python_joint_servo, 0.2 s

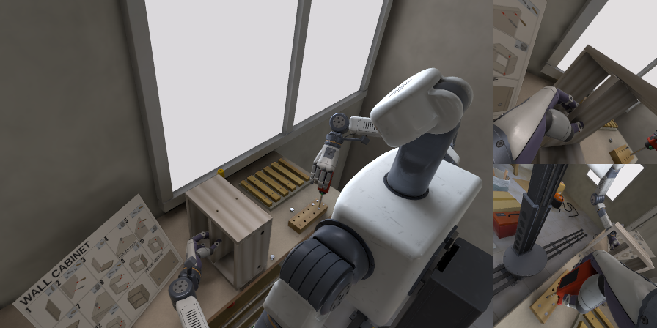R joints 29 73 -43 103 113 -81 -91, 376 -327 187, -3 5 -100, -34 94 6, 36, tips 15 17 124, 21 67 126, 4 69 126, -12 61 121, -27 86 110. L joints 0 32 -21 89 124 -36 -17, 484 118 128, -2 -98 -18, -100 3 -3, 11, tips 16 -34 124, 25 -59 126, 7 -59 125, -10 -43 56, -22 -42 51. Torso joints 919. Base. Camera -71 545 1031, 54 -55 -64, -69 -73 4
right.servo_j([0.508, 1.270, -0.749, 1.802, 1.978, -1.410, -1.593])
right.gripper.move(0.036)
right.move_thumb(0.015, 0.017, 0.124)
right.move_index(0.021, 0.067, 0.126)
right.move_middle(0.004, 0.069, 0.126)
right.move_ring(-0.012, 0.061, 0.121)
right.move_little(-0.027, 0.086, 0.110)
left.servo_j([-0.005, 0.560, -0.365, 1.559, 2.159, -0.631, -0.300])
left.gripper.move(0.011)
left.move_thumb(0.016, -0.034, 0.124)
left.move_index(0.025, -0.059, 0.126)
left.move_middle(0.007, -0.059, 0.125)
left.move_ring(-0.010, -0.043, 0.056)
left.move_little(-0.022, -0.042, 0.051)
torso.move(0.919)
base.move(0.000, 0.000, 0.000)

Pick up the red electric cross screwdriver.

right.servo_j([0.521, 1.270, -0.751, 1.808, 1.981, -1.415, -1.581])
right.gripper.move(0.021)
right.move_thumb(0.016, 0.051, 0.115)
right.move_index(0.021, 0.044, 0.117)
right.move_middle(0.005, 0.053, 0.120)
right.move_ring(-0.012, 0.060, 0.120)
left.servo_j([-0.004, 0.556, -0.366, 1.545, 2.157, -0.636, -0.308])
left.gripper.move(0.000)
left.move_thumb(0.011, -0.053, 0.117)
left.move_index(0.022, -0.047, 0.121)
left.move_middle(0.006, -0.051, 0.121)
